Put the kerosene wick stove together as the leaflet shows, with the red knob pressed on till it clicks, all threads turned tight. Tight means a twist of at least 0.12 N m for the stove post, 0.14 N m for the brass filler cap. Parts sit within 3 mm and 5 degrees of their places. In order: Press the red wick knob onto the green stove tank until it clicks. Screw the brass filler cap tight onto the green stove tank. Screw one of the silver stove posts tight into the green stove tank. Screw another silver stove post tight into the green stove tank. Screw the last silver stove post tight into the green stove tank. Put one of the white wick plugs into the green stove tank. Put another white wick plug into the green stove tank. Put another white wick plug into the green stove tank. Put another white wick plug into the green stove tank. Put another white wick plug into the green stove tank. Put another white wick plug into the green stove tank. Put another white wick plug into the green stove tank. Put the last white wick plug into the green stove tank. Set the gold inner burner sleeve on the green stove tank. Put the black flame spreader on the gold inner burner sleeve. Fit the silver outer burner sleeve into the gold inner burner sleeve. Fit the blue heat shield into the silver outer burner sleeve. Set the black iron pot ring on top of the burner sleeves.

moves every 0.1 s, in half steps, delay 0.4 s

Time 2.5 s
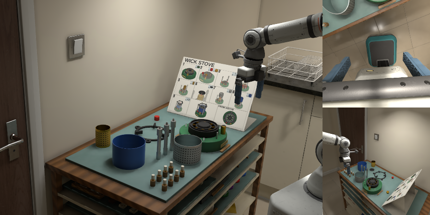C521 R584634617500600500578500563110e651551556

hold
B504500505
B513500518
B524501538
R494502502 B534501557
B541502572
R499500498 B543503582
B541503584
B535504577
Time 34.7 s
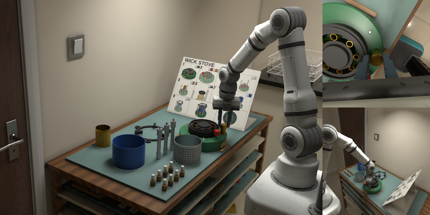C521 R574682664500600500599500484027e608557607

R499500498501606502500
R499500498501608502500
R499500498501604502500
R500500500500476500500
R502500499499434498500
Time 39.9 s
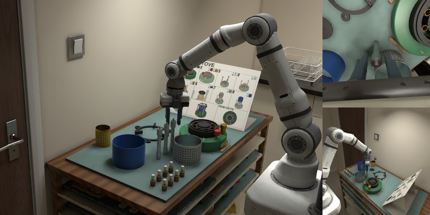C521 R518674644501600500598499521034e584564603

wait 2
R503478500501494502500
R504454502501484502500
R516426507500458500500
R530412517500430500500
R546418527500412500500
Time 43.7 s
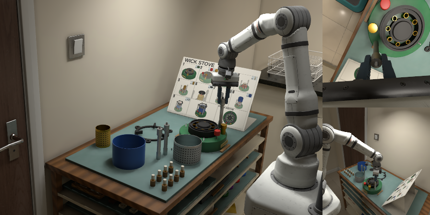C521 R572661677500600500400500496021e611556605

hold
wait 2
R499498498500548500504
R499498498500596500500
R499498498500614500500
R499498498500616500500
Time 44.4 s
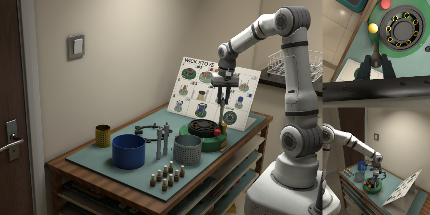C521 R572661677500600500400500496021e611556605

R499498498500616500500
R499498498500616500500
R499498498500616500500
R499498498500616500500
R497498500500616500500
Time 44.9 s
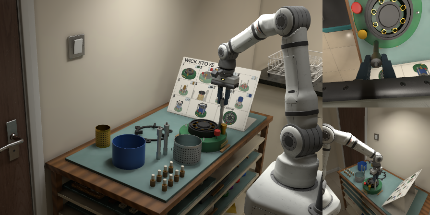C521 R572661677500600500426500568021e611556605

R497498500500614500500
R499498498500614500500
R499498498500616500500
R497498500500616500500
R497498500500616500500
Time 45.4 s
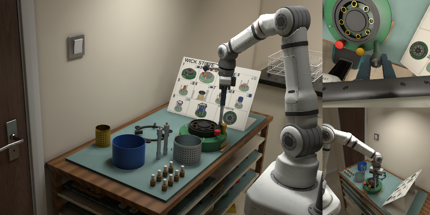C521 R572661677500600500525500597021e611556605

R499498498501616502500
R499498498501616502500
R498498501500616500500
R498498501500616500500
R499498498500616500500
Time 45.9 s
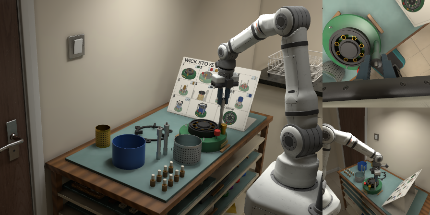C521 R572661677500600500597500524021e610556605

R499498498500614500500
R499498498500614500500
R500498500500614500500
R500498500500614500500
R499498498500614500500
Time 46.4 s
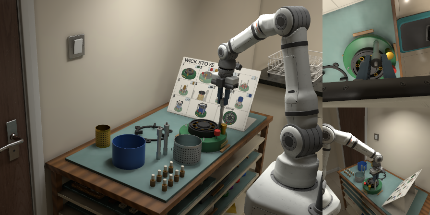C521 R572661677500600500566500425021e610556605

R499498498500614500500
R499498498500606500500
R499498498500566500500
R499498498500524500500
hold
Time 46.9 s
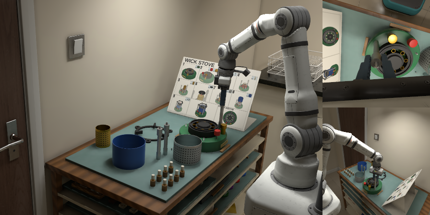C521 R572661677500600500465500406021e611556605

hold
R499500498500450500510
R499500498500400500507
R499500498500382500500
R499500498500380500500
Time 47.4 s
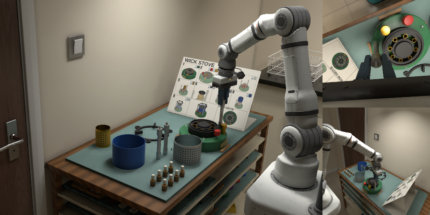C521 R572661677500600500424500435021e611556605

R499500498500380500500
R500500500500380500500
R501498502500380500500
R501498502500382500500
R500500500500382500500
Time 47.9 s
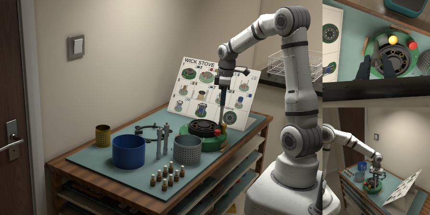C521 R572661677500600500493500400027e610556605

R500500500500382500500
R500500500500382500500
R500500500500382500500
R500500500500382500500
R500500500500382500500
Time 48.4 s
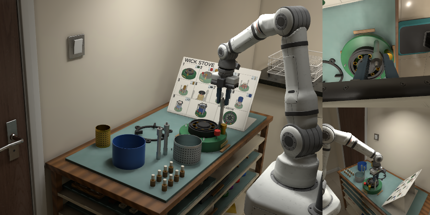C521 R572661677500600500587500451028e611556605

R500500500502382499500
R500500500502382499500
R502498499499382498500
R502500499499382498500
R500500500500382500500
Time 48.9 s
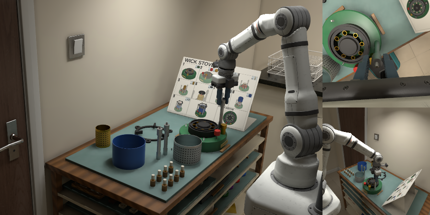C521 R572661677499600500582501557028e611556605

R500500500500382500500
R500498500500382500500
R500500500500382500500
R500500500500382500500
R500500500500398500488
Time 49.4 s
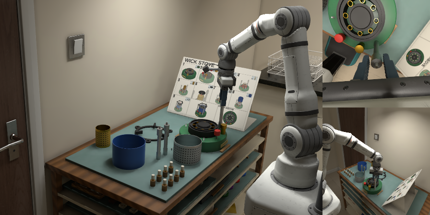C521 R572661677500600500485500599028e610556605

R500500500500482500500
R500500500500570500500
R500500500500610500500
R500498500500618500500
R500498500500618500500
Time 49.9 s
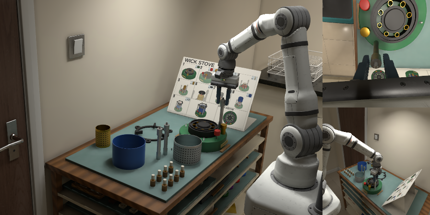C521 R572661677500600500406500535028e610556605

R500500500500618500494
R500500500500618500500
R500500500500618500500
R500500500500618500500
R500500500500618500500
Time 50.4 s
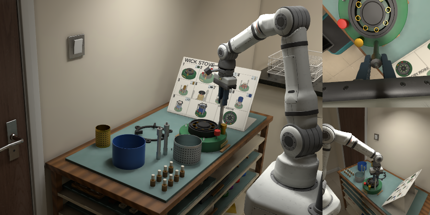C521 R572661677500600500469500595021e610556605

R499500498500618500500
R499500498500618500500
R499500498500618500500
R499500498500618500500
R499500498500618500500
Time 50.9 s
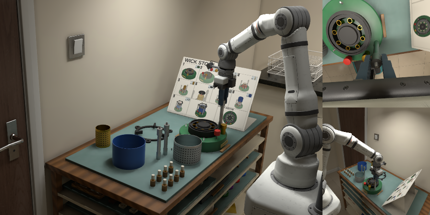C521 R572661678500600500579500561021e610556605

R499500498500618500500
R499500498500618500500
R499498498500618500500
R499498498500618500500
R499500498500618500500
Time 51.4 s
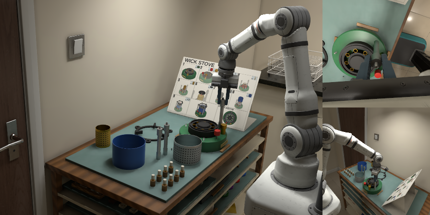C521 R572661678500600500594500466021e610556605

R497500500500618500500
R497500500500618500500
R497500500500618500500
R497500500500610500500
R497500500500568500500
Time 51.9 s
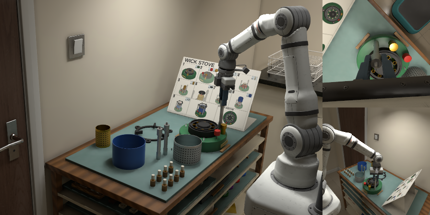C521 R572661677500600500511500401021e611556605

R497498500500524500500
hold
hold
R500500500500500500500
hold
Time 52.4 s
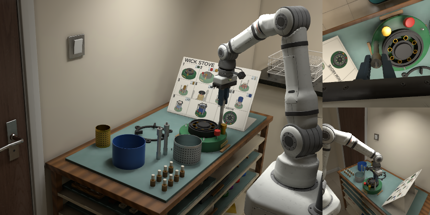C521 R572661677500600500425500433021e610556605

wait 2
R497500500500450500510
R497500500500400500507
R497500500500382500500
R500498500500380500500
R501498502500382500500
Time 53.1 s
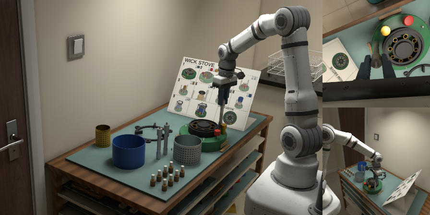C521 R572661677500600500427500432021e611556605

R500500500500382500500
R500500500500382500500
R500500500500382500500
R502500499500382500500
R500500500499382498500
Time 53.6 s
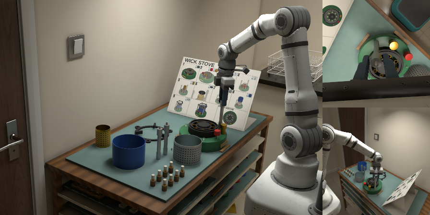C521 R572661677500600500538500408028e610556605

R500500500499382498500
R500500500500382500500
R502498499500382500500
R500498500500382500500
R500500500500382500500
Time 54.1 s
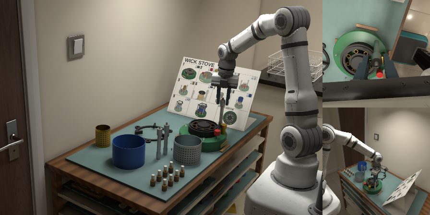C521 R572661677500600500599500483028e610556605

R500500500500382500500
R500500500500382500500
R500500500500382500500
R500500500500382500500
R500500500500382500500
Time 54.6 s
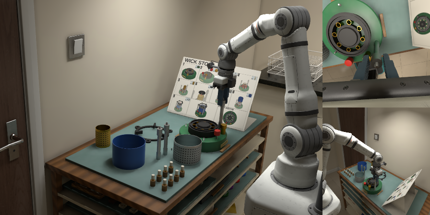C521 R572661677500600500559500581028e610556605

R500498500500382500500
R500500500500382500500
R500500500500382500500
R500500500500398500488
R500498500500482500500
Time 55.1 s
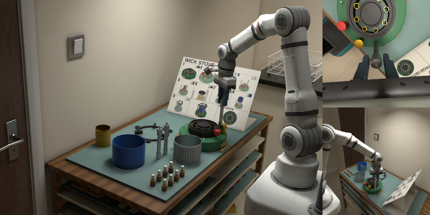C521 R572661677500600500453500588028e610556605

R500500500500570500500
R500500500501610502500
R500500500503618500500
R500500500500620500494
R500500500500618500500
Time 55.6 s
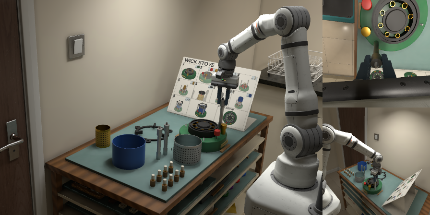C521 R572661677500600499411500546022e610556606

R500500500500618500500
R500500500500618500500
R500500500500618500500
R499500498500618500500
R499500498500618500500
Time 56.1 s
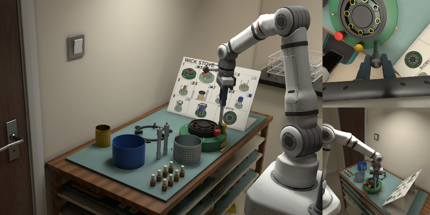C521 R572661677500600500501500600021e610556605

R499500498501618502500
R499500498501618502500
R499500498500618500500
R499500498500618500500
R499500498500618500500
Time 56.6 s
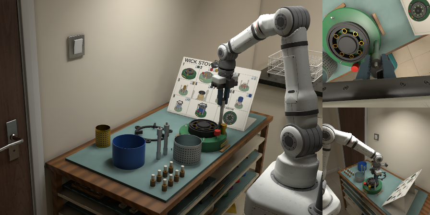C521 R572661678500600500590500543021e610556606

R499500498500618500500
R499500498500618500500
R499500498500618500500
R499500498500618500500
R499500498500618500500
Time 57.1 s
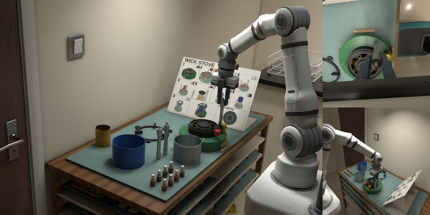C521 R572661678500600500578500438021e610556606

R497500500500618500500
R497500500500618500500
R497500500500610500500
R497500500500570500500
hold
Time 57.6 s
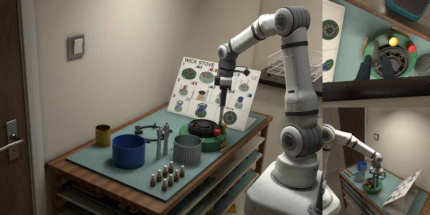C521 R572661677500600500479500402021e610556606

R497500500500504500500
hold
hold
R500500500500500500500
hold
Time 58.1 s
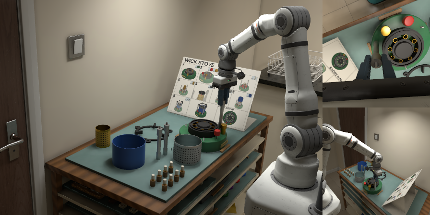C521 R572661677500600500424500435021e610556606

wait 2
R498500501500448500510
R497500500500400500507
R497500500500384500500
R500498500500382500500
R503498500500382500500
R500500500500382500500
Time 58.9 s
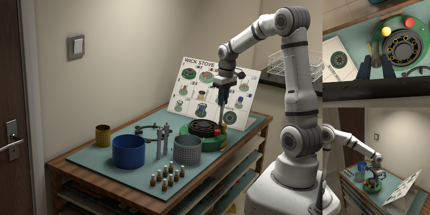C521 R572661677500600500434500424021e610556606

R500500500500382500500
R500500500500382500500
R500500500500382500500
R500500500500382500500
R500500500500382500500
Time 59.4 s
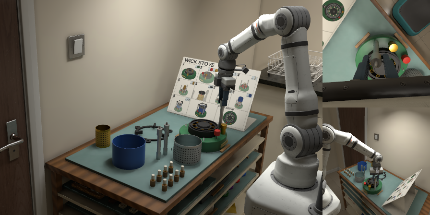C521 R572661677500600500538500408028e610556605

R502498499500382500500
R500498500500382500500
R500500500500382500500
R500500500499382498500
R500500500502382499500
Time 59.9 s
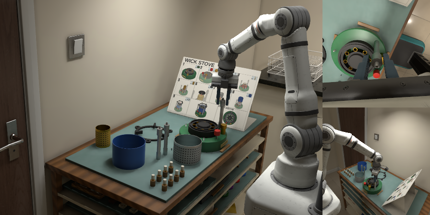C521 R572661677500600500600500494028e610556605

R500500500500382500500
R502500499500382500500
R500500500500382500500
R500500500500382500500
R500500500500382500500
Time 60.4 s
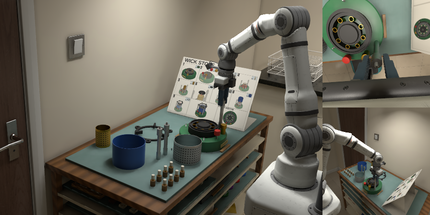C521 R572661677500600500549500587028e610556605

R500498500500382500500
R500498500502382499500
R500500500502398499488
R500500500500482500500
R500500500498570501500
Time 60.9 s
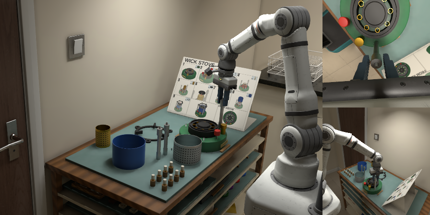C521 R572661677500600500444500583028e610556606

R500500500500610500500
R500500500500618500500
R500500500501618502494
R500500500500618500500
R500500500500618500500
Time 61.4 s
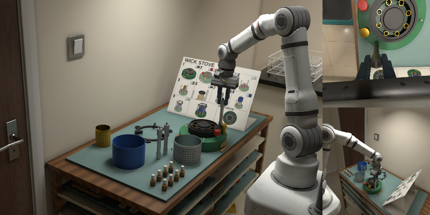C521 R572661677500600500417500555022e610556605

R500500500501618502500
R500500500500618500500
R500500500500618500500
R500500497501618502500
R500500497500618500500
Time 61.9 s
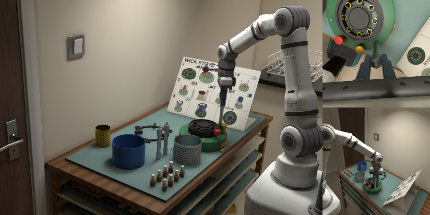C521 R572661677500600500512500599021e610556606

R500500497500618500500
R500500497500618500500
R499500498500618500500
R499500498500618500500
R499500498500618500500
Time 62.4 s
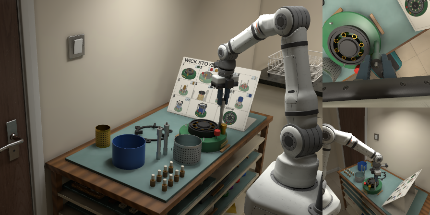C521 R572661678500600500595500533021e610556606

R499500498500618500500
R499500498500618500500
R499500498500618500500
R497500500500618500500
R497500500500618500500
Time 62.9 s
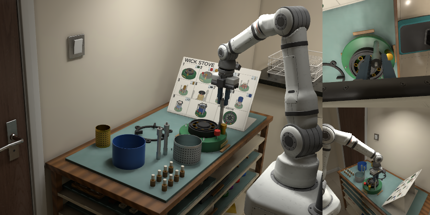C521 R572661678500600500571500429021e610556606

R497500500500618500500
R497500500500610500500
R497500500500570500500
hold
hold
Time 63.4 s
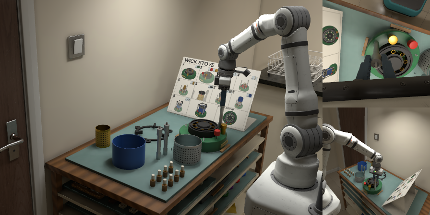C521 R572662677500600500468500405021e610556606

hold
R497500500500454500510
R497500500500406500507
R497500500500388500500
R497500500500388500500
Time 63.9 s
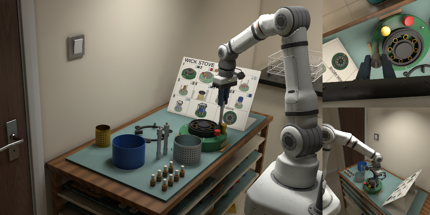C521 R572662677500600500424500435021e610556606

R500500500500390500500
R501500502500390500500
R500500500500390500500
R500498500500390500500
R502498499500390500500
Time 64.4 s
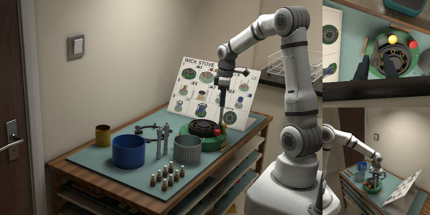C521 R572662677500600500490500401028e610556605

R502500499500390500500
R500500500500388500500
R500500500500388500500
R500500500499390498500
R500500500499390498500
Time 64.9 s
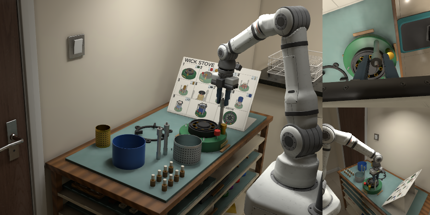C521 R572661677500600500586500449028e611556605

R500500500500390500500
R500500500500390500500
R500498500500390500500
R500500500500390500500
R500500500500390500500
